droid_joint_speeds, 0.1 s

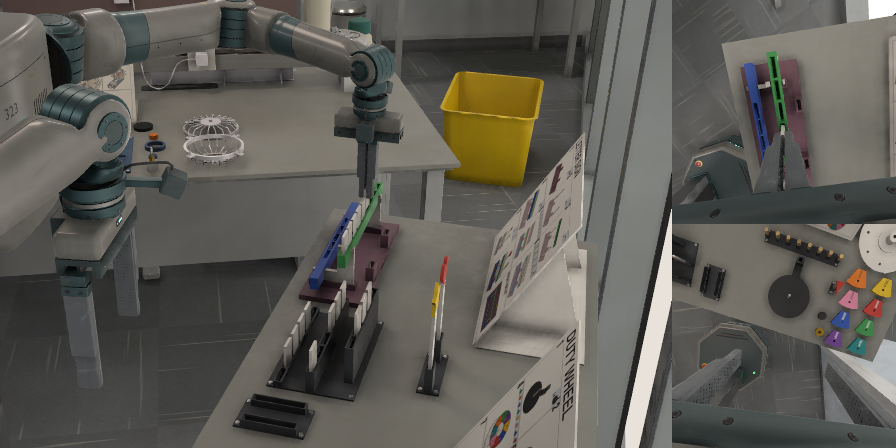R joints 105 79 -80 138 -70 104 -118, 363 -381 333, 0 0 -100, 0 -100 0, 128. L joints 82 60 -88 94 86 -86 -66, 609 437 149, 0 0 -100, 99 -17 0, 4. Torso joints 734. Base. Camera 682 -1197 921, -7 88 -46, 100 9 2

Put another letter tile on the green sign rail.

[0.00, 0.00, 0.00, 0.00, 0.00, 0.00, 0.00, 0.00, -0.06, -0.01, -0.01, -0.02, -0.04, 0.06, 0.00, 1.00, 0.000, 0.000, 0.000, 0.00]
